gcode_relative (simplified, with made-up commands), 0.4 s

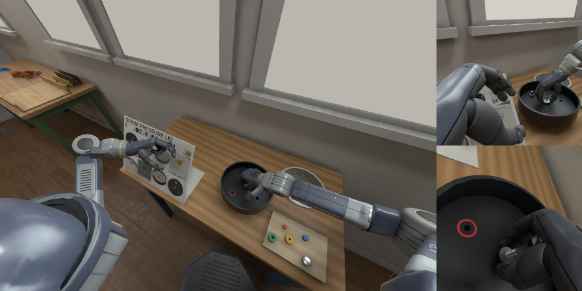R 448 -39 918, 1 2 -100, 74 67 2, 23, tips 15 28 124, 25 65 126, 5 66 125, -10 43 56, -22 42 51. L 377 276 1120, -10 -72 -68, -80 46 -38, 45, tips 15 -17 124, 24 -77 125, 6 -77 125, -10 -40 66, -22 -39 60. Base. Camera 110 19 1557, 65 15 -74, 23 -97 0

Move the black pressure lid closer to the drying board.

T1 G91 G1 X-0.1 Y0.0 Z22.2 A0.0 B0.1 C1.3 S32.3
T1 M100 (thumb) -0.1 -3.6 -0.1
T1 M100 (index) -0.7 3.5 0.0
T1 M100 (middle) 1.0 2.4 -0.1
T1 M100 (ring) 0.4 -2.1 6.0
T1 M100 (little) -0.3 -1.1 4.4
T2 G91 G1 X0.4 Y0.1 Z-0.2 A0.0 B0.0 C0.0 S45.3
